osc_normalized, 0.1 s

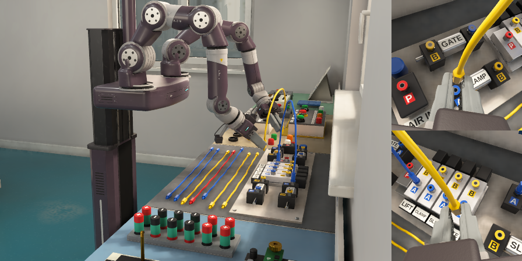R 483 -89 163, 58 47 -67, 61 -79 -2, 12. L 500 301 134, 57 -46 -68, -61 -79 2, 12. Base. Camera 715 -1543 559, -30 92 -23, 95 31 0

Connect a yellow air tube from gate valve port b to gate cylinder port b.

[0.105, 0.027, -0.076, -0.013, 0.011, -0.011, 0.99, 0.111, 0.000, -0.035, 0.000, 0.000, 0.000, 1.00, 0.000, 0.000, 0.000]
